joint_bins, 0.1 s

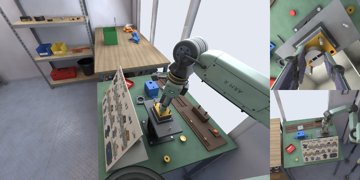R joints 91 102 -64 125 -62 97 -25, 553 -124 217, 6 11 -99, -91 42 -1, 34. Torso joints 610. Base. Head 0 42. Camera 239 0 586, 74 0 -67, 0 -100 0

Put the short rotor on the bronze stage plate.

128 128 127 128 127 128 128 0 128 128 128 128 128 128
